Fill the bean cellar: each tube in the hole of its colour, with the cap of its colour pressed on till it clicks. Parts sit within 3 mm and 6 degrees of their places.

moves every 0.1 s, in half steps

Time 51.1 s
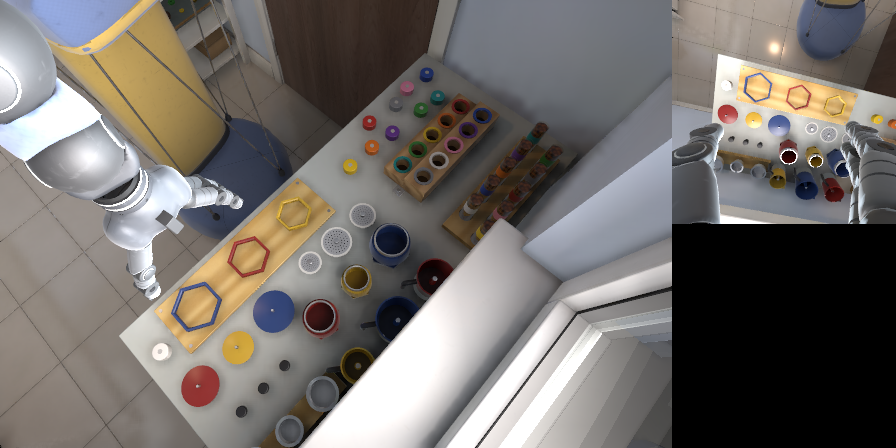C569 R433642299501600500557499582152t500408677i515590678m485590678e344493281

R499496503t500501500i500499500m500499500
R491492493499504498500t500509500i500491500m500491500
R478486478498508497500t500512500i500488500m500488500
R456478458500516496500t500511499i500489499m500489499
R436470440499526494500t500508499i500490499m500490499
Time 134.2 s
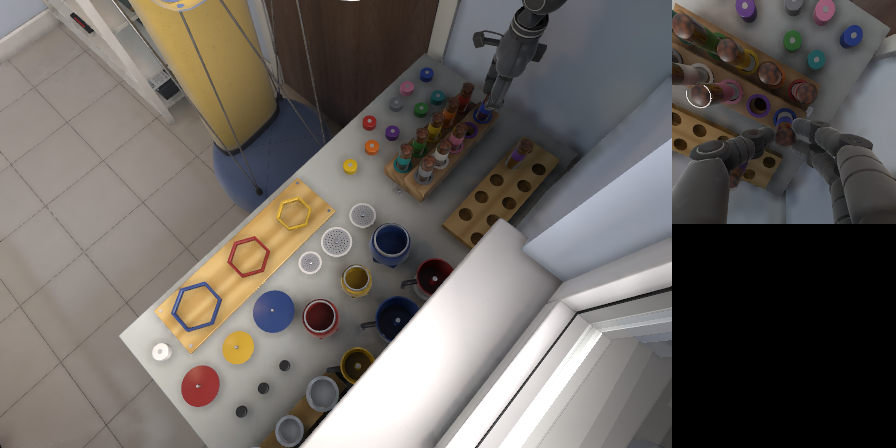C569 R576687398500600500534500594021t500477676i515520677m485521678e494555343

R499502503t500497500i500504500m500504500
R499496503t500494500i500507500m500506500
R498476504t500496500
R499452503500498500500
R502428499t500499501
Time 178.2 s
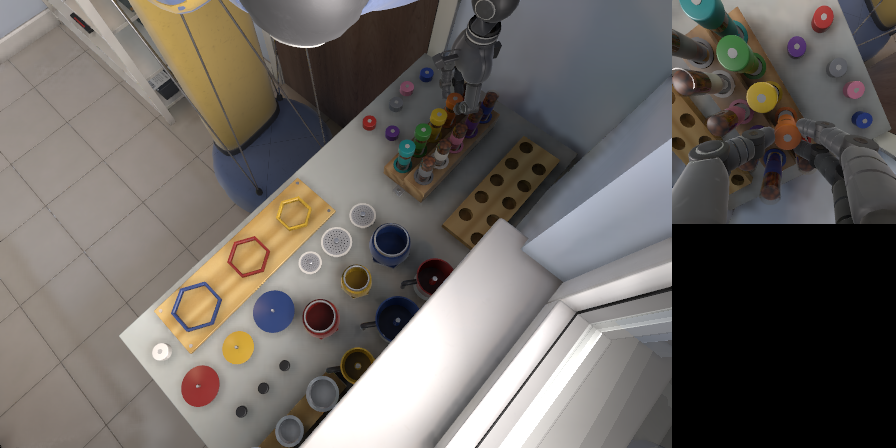C569 R556690398500600500481500598023t500478675i515525677m485523677e485557332

R499498503
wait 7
Rt500535481i500470488m500471487
R499500503t500518493i500485495m500485495
Rt500499500i500500501m500500501
R499502503500498500500t500499500i500501500m500501500
R499502503t500498500i500503500m500503500
Rt500498500i500503500m500504500
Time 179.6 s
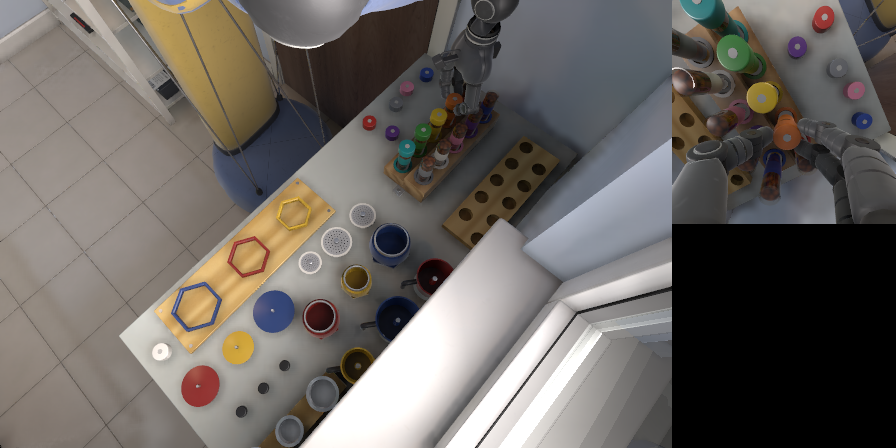C569 R556690398500600500481500598029t500475675i515527678m485525678e485557332

R499496503t500494500i500506500m500507500
R499478503499502498500t500493501
R499458505t500494501i500502500
R496444516500500500500m500501500
R495442534500496500500
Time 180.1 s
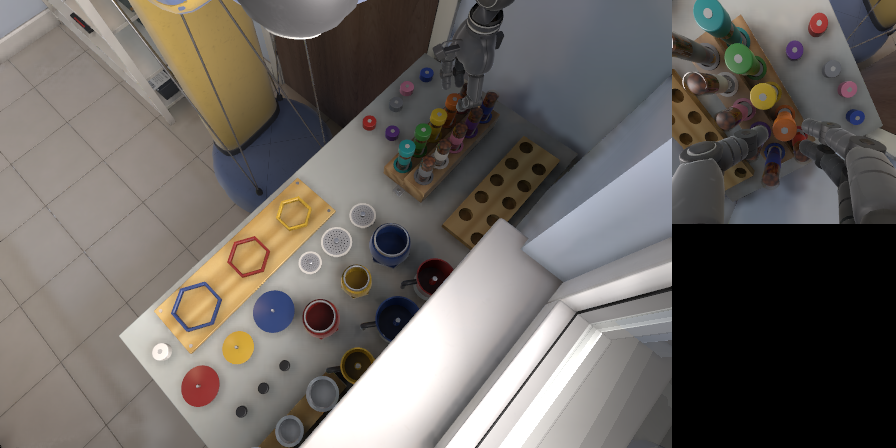C569 R556683399501600500481500598042t500468676i515532678m485532678e483552331

R489462563498492501500
R484486589498490501500e538494545
R481498605500488500500e541498550
R480504603500488500500
R479522597501490502500
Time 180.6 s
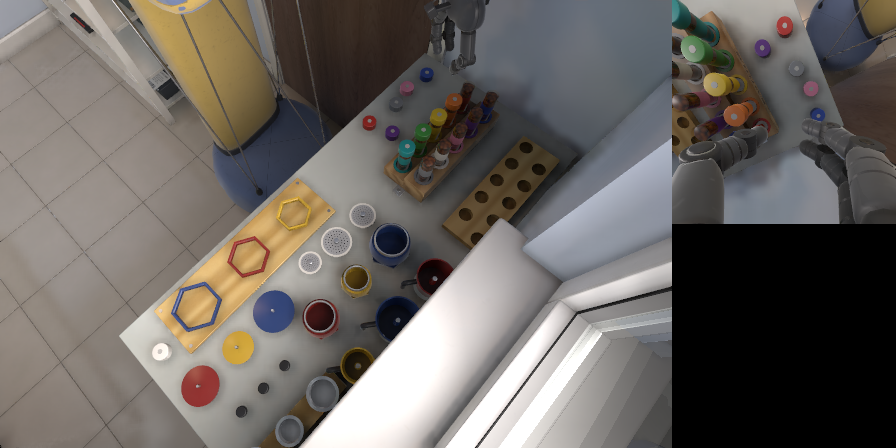C569 R551678422501600500472501596042t500467676i515532678m485532678e492550342

R484542589501490502500
R487564575500492500500
R488580558500494500500
R492590537e525566530
R496592516502498499500e514562515
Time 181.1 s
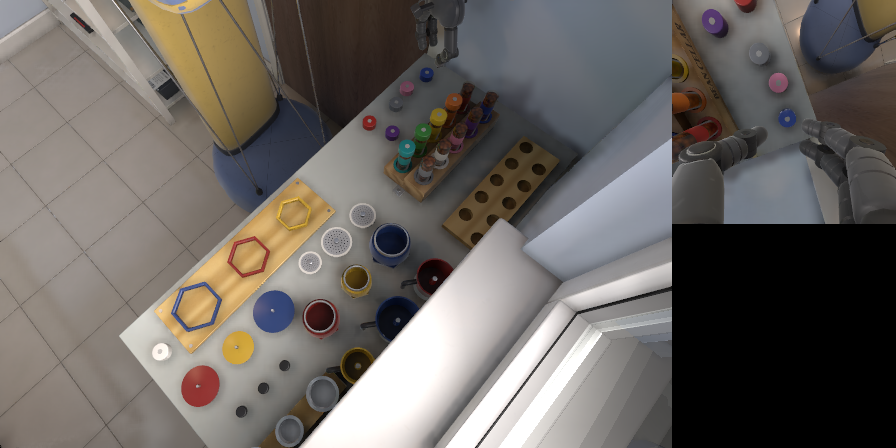C569 R548697440500600500466500594042t500467676i515532678m485532678e503564355

R497574507
R497552502
R498526501
R500504500
hold
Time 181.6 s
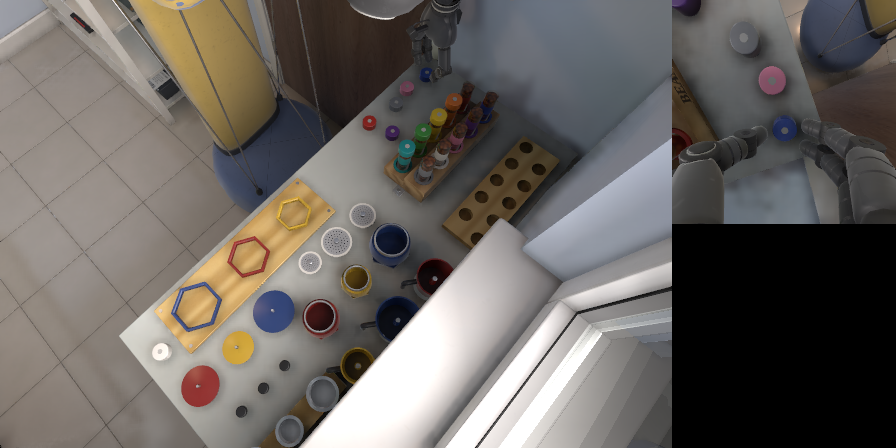C569 R548710441500600500465500594042t500467676i515532678m485532678e504573356

hold
R501512502t500504500i500497500m500496500
R500526500i500496500m500495500
R500524500t500504500m500495500
R500512500t500504500i500496500m500495500
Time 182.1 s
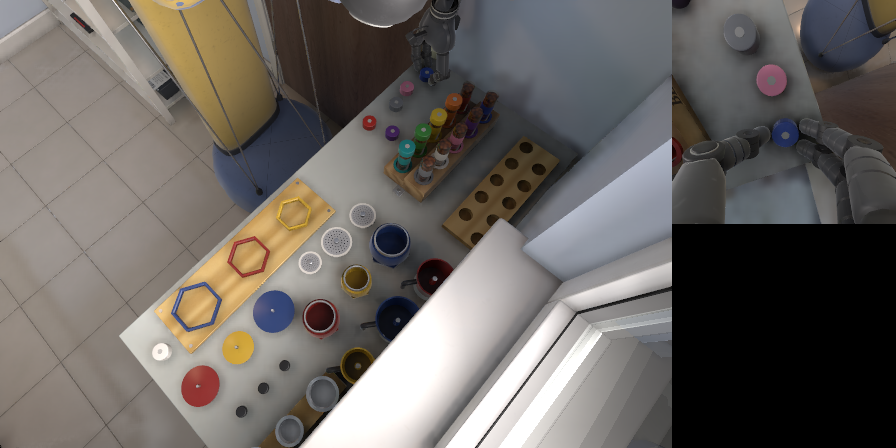C569 R548714441500600500465500594035t500471676i515529678m485528678e504576356

Rt500504500i500496500m500495500
Rt500504500i500496500m500495500
Rt500499500i500501500m500495500
R500496500t500507498i500496499m500495499
R502480499t500523491i500484495m500484494
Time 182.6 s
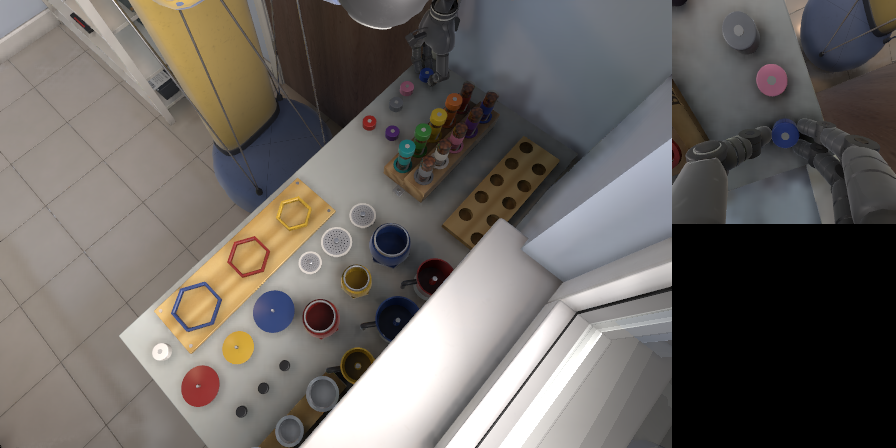C569 R548714440500600500465500594028t500473676i515526678m485523678e504576356

R503456498t500530487i500478492m500479491
R511430487i500478492m500479491
R519412473i500477492m500478491e489434481
R528410457498500501500t500528487i500475491m500477491
R538420447
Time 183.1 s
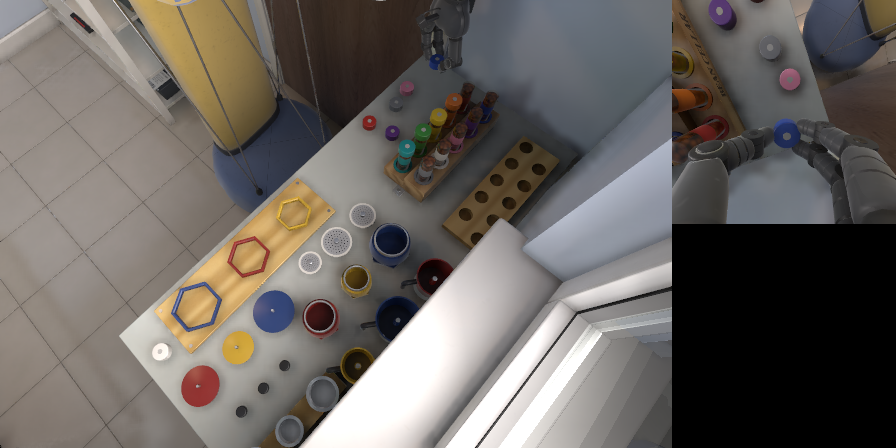C569 R552695434501600500465500594024t500477675i515525677m485522677e501561352

R544436437
R550442428
R552454424t500526488i500477492m500479492
R555464420e481472484
R557478419e487482489
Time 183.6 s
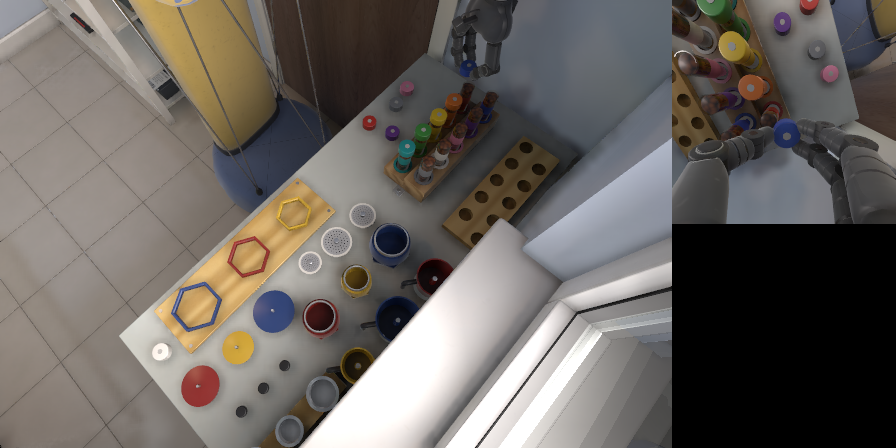C569 R566682413500600500465500594024t500477675i515525677m485522678e495551345

R556486422e489492490
R546490437
R531498458t500528487i500475491m500477491
R514500480t500532484i500472489m500474489
Rt500527488i500476491m500478491
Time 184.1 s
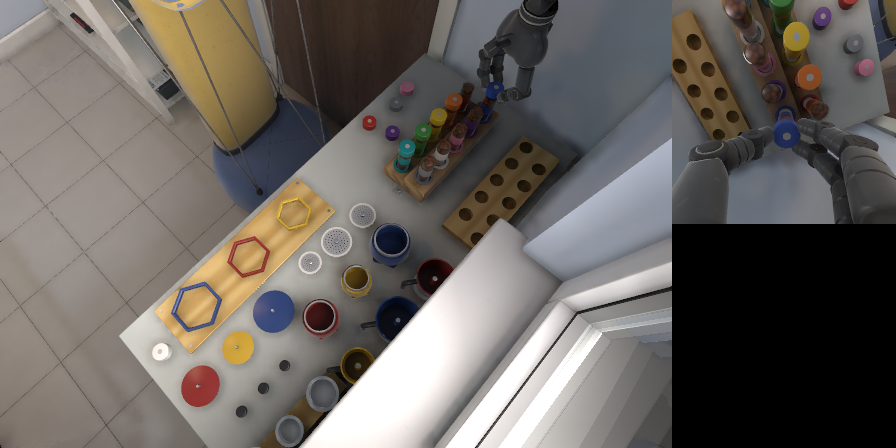C569 R577680398500600500465500594024t500477675i515525677m485521677e494550343

Ri500477492
R500496504
Rt500526488
hold
R501502502
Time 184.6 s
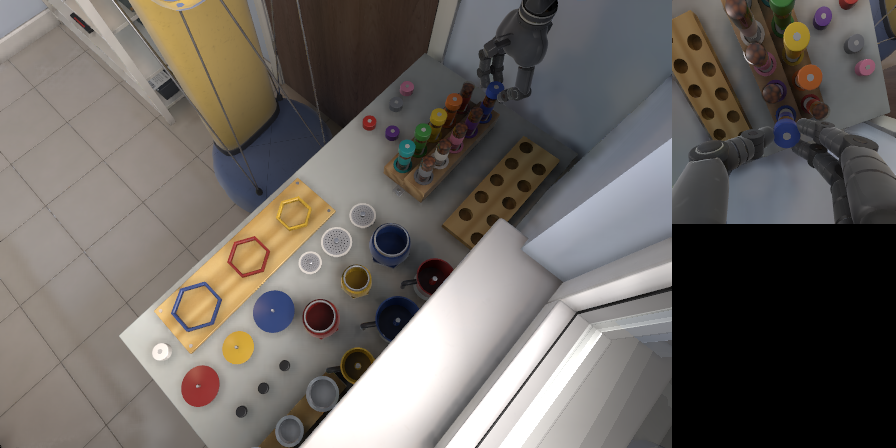C569 R577680398500600500465500594024t500477675i515525678m485521677e493550343

R502504503
R503508505
R500508504
R499510503
R499510503
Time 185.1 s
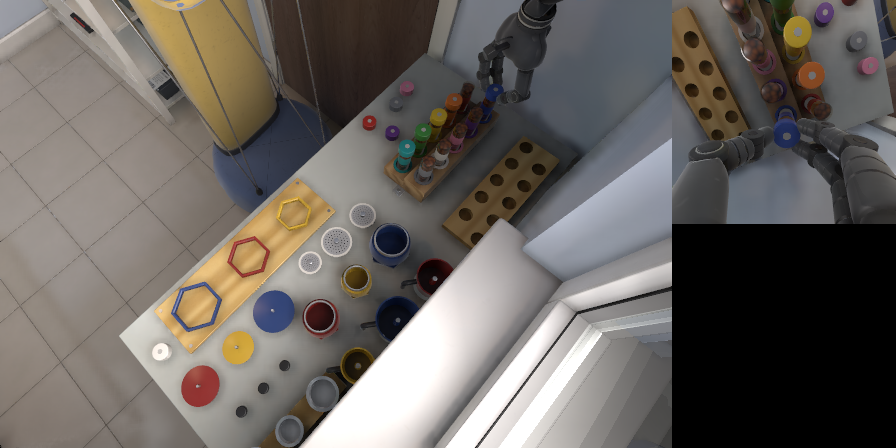C569 R577683398500600500465500594024t500477675i515525678m485521677e494551344

R499508503
R499508503
R499508503
R499510503
R499512503t500528487i500475490m500477491
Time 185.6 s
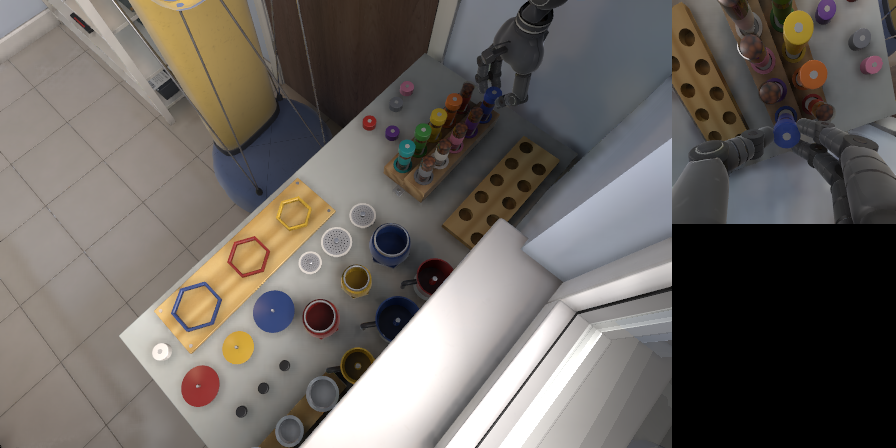C569 R577685398500600500465500594024t500477675i515525677m485521677e495553344

R499514503t500532485i500472489m500475490
R501518502t500535482i500470488m500472488
R499522503t500538480i500469488m500470487
R499526503t500537480
R498524501m500471487
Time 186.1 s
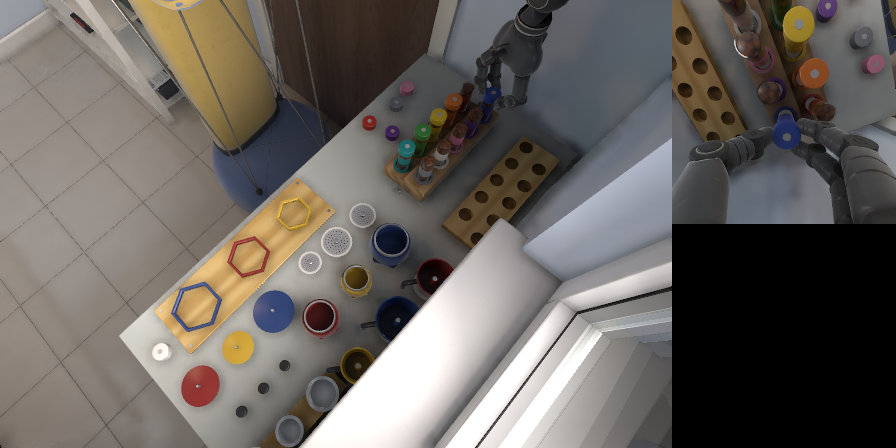C569 R577687398500600500465500594021t500478675i515525677m485517676e495555344

R501498502
hold
R499502503
R497500502
hold
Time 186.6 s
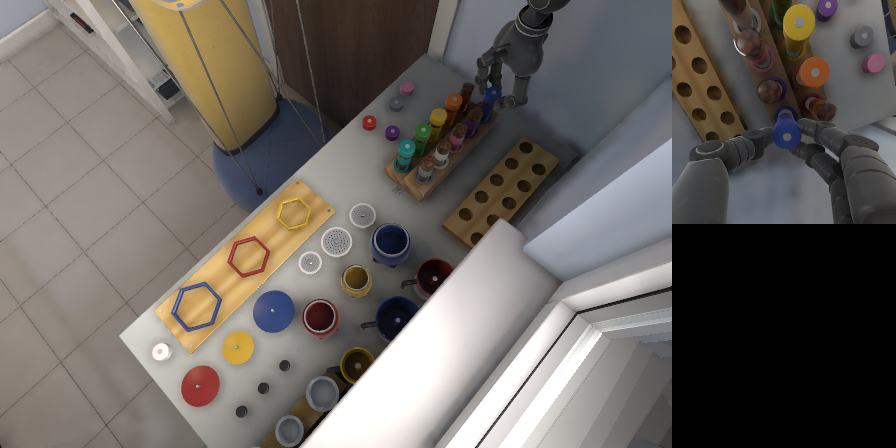C569 R577687399500600500465500594021t500478675i515526678m485517676e495555344

hold
R499498503
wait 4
R498500501t500521491i500481494m500485494
R498502501500498500500t500502500i500498500m500498500
Rt500499500i500501500m500501500
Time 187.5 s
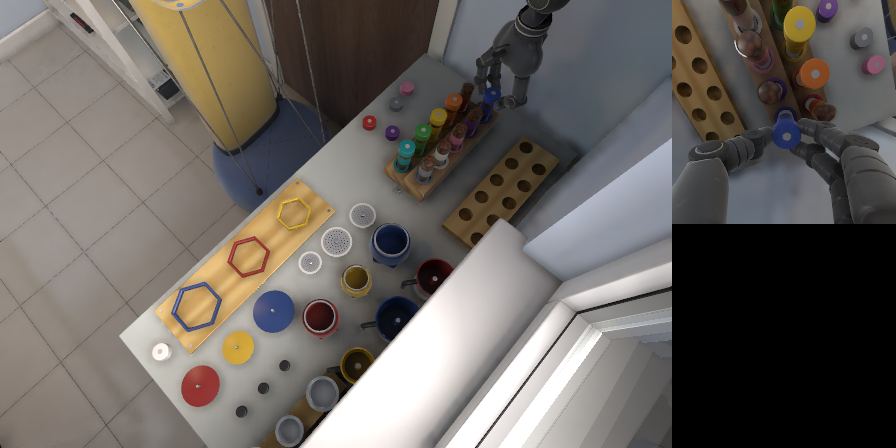C569 R577687398500600500464500593024t500476676i515527678m485518676e495555344

Rt500498500i500502500m500502500
Rt500498500i500503500m500503500
R499498503t500494500i500506500m500510501
R499478503t500492500m500512501
R498454504500502500500t500494501i500502500m500509501
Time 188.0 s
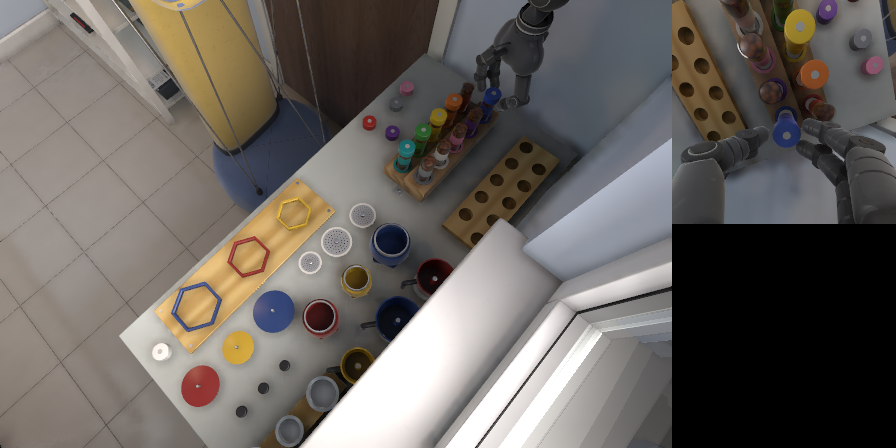C569 R577684398500600500465500594040t500468676i515533678m485529677e494554343

R490434503
R479430503i500499500
R448446506
R416468511e459472459
R398486512
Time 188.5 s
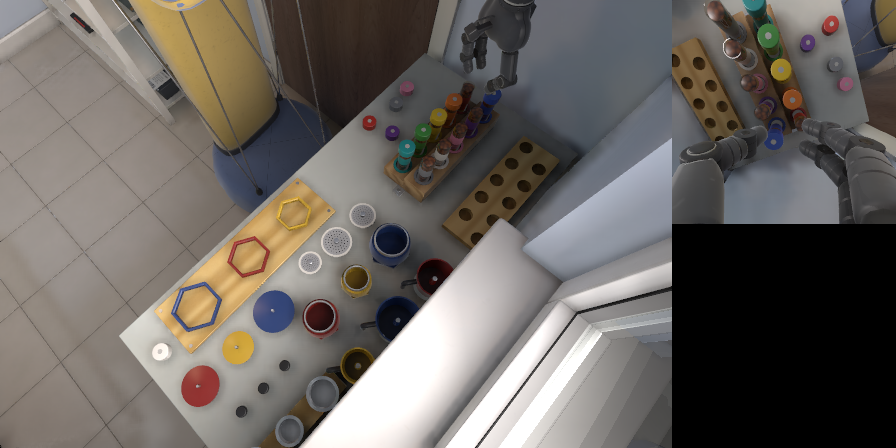C569 R563671400501600500465500594043t500467677i515533678m485531677e487544336

R392494511
R392506511
R393516513
R396528513e468518466
R401538513e473524470
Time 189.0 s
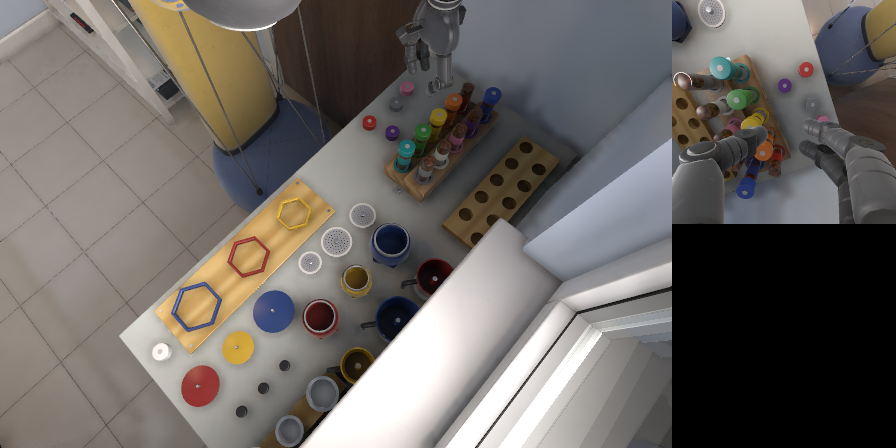C569 R534675402501600500465500594043t500467677i515533678m485531677e475545324

R407548512e476538472
R410560510e480546475
R420572511
R432580508
R449588508
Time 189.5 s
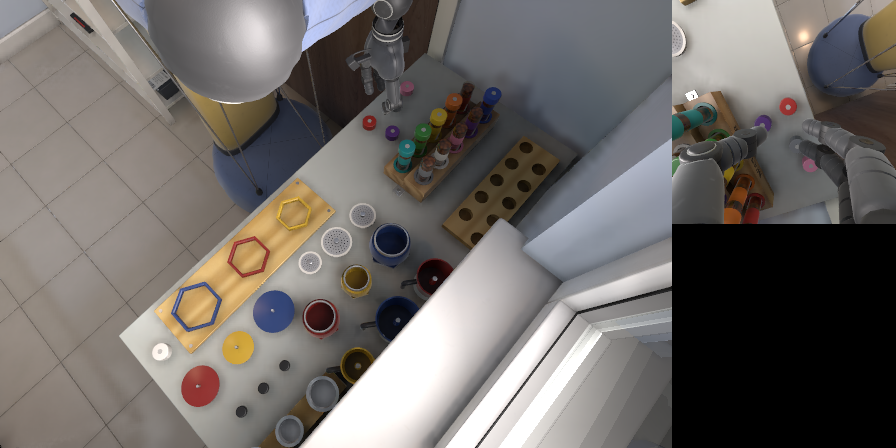C569 R512695404500600500465500594043t500467677i515532678m485531677e471558318

R462590507e496572493
R475574505e501558497
R489550504e498542497
R498524501
hold
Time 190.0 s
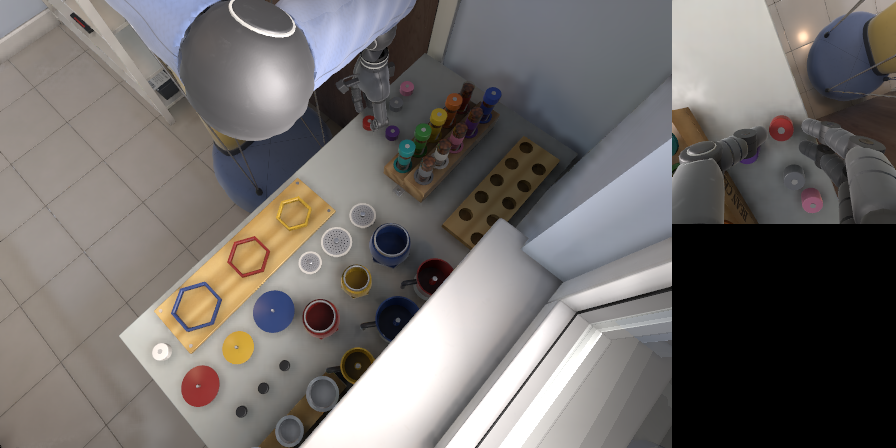C569 R508710405500600500465500594043t500467677i515532678m485531677e471572318

hold
hold
hold
hold
R501496497
R502496492
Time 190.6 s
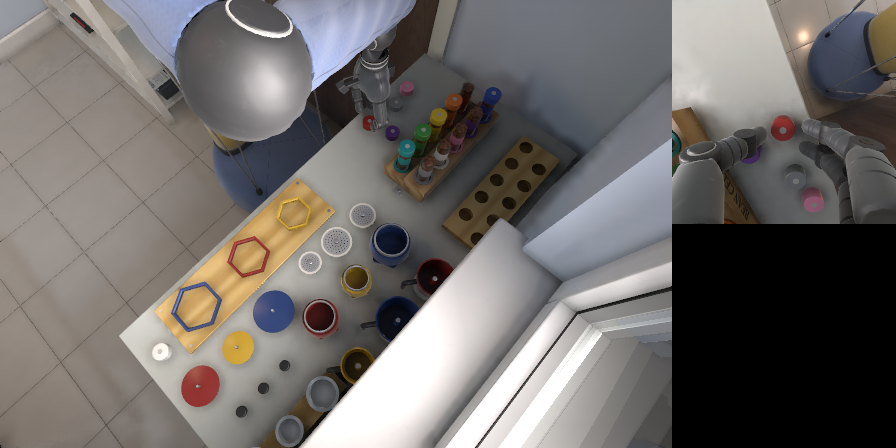C569 R508710404500600500465500594043t500467677i515532678m485531677e470571317

hold
R500498500
hold
hold
R499512503499500498500t500505500i500495500m500496501
R499526503
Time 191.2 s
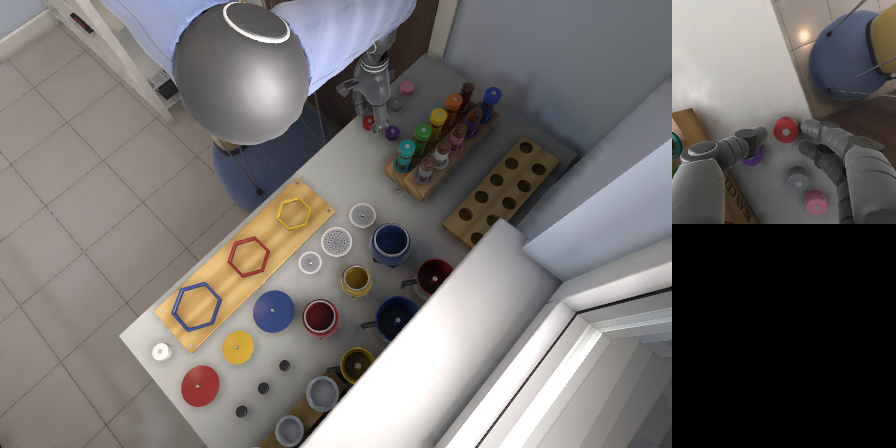C569 R508712403500600500465500594038t500469677i515530678m485530678e470572317

R499524503t500505500i500495500m500496500
R501514502t500505500i500495500m500494500
Rt500505500i500495500
R499500503t500505500i500495500m500495500
Rt500507497i500494498m500495498
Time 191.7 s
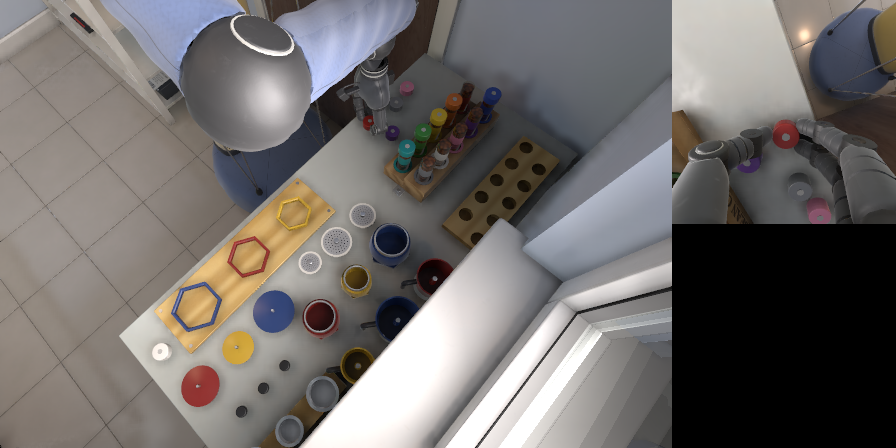C569 R508715403500600500465500594028t500474677i515525679m485525679e470575317

R499496503t500522491i500483494m500483494
R502480503t500536481i500472488m500472488
R507460503t500538479i500469486m500469486
R516436504500502500500t500538480i500468486m500468486e504448502
R532420507500504500500
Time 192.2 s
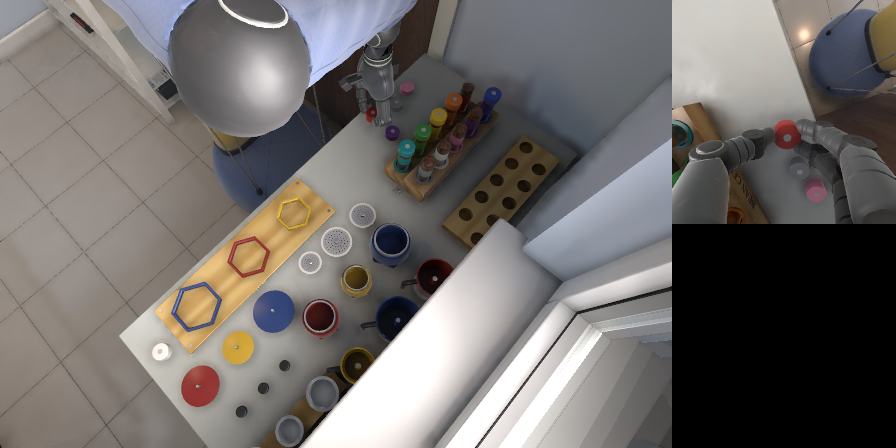C569 R511704403501600500466500594023t500478675i515524678m485524678e470569317

R550416510498506501500t500536481
R563424509498508501500
R576436510500510500500
R584448512500510500500
R591458511500512500500e536476537
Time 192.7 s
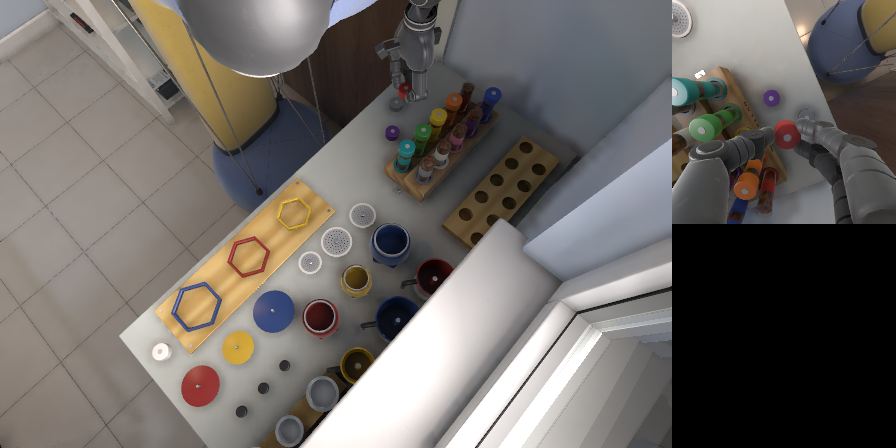C569 R531687405500600500474500597023t500478675i515524678m485523678e476556323

R593470512500512500500e536482537
R597480514500512500500
R597488514500514500500
R596494512499514498500
R591500511499512498500
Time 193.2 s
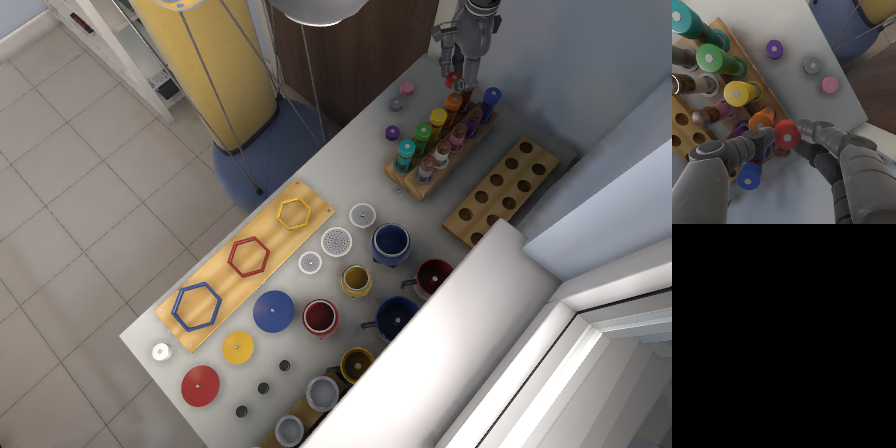C569 R555683408499600500486500599023t500478675i515524678m485523678e488554335

R567504511499508498500
R542508508498504497500
R518506503
R504500502
Ri500467485
